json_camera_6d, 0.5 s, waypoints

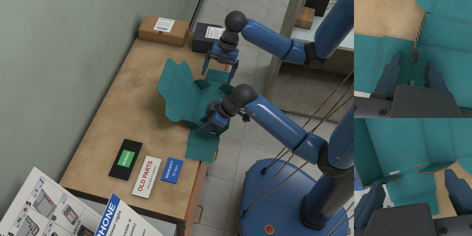R 153 -164 1313, -22 75 63, -94 -33 7, 93. L 96 27 1222, -49 42 76, 24 -77 59, 40. Base. Camera 1040, 1 -60 -80
{"right": {"position": [0.153, -0.164, 1.313], "rotation": [-0.258, 0.576, -0.775, -0.941, -0.332, 0.067], "gripper": 0.093}, "left": {"position": [0.096, 0.027, 1.222], "rotation": [-0.838, -0.470, -0.277, 0.240, -0.774, 0.586], "gripper": 0.040}, "base": [0.000, 0.000, 0.000]}

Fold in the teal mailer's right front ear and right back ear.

{"right": {"position": [0.152, -0.162, 1.312], "rotation": [-0.191, 0.614, -0.766, -0.956, -0.293, 0.003], "gripper": 0.093}, "left": {"position": [0.096, 0.027, 1.222], "rotation": [-0.838, -0.470, -0.277, 0.240, -0.774, 0.586], "gripper": 0.040}, "base": [0.000, 0.000, 0.000]}
